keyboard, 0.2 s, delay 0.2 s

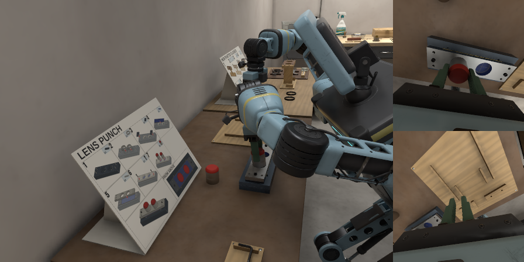R 217 396 1196, 0 100 0, 69 0 72, 15. L 169 478 870, 12 99 -4, 37 0 93, 44. Base. Camera 556, -3 40 92, 100 7 0

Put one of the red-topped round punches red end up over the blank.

L> d1 f1 s1 j2 x10
